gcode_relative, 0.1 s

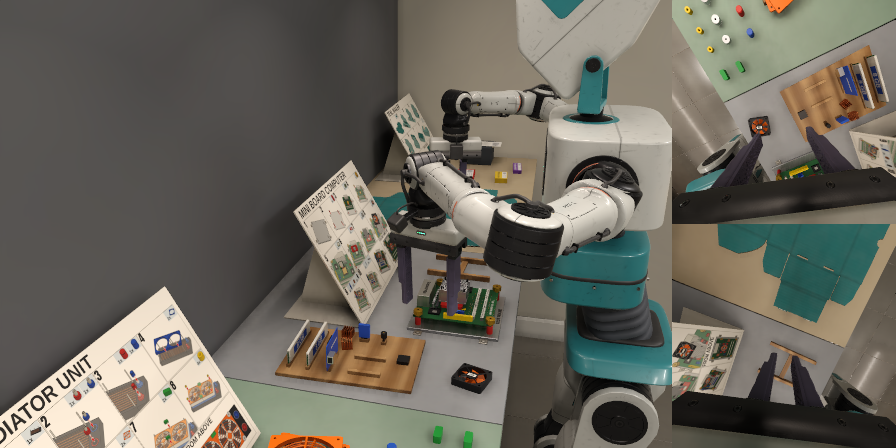R 370 -310 168, 0 0 -100, -97 -23 0, 26. L 329 259 163, -2 -8 -100, 96 -28 0, 80. Base. Camera 145 1303 722, 30 -88 -36, -95 -31 -3

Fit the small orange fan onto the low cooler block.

T1 G91 G1 X0.0 Y0.0 Z0.0 A0.0 B0.0 C0.0 S26.0
M100 (base) -8.5 0.0 0.0
